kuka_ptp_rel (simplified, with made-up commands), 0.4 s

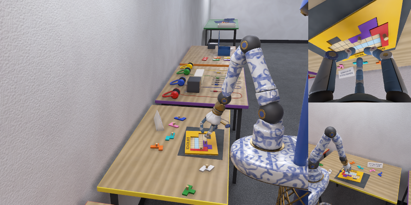R joints 54 25 14 141 -44 -7 -39, 368 -213 86, 37 -9 -93, 71 66 22, 25, tips 0 -20 147, 18 10 147, -17 10 146. Torso joints 551. Base. Camera 271 1388 899, 23 -90 -36, -97 -24 -3

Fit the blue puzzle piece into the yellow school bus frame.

PTP_REL {A1 1.93, A2 -0.64, A3 1.98, A4 0.10, A5 -0.99, A6 0.93, A7 0.80}
GRIP(24.4)
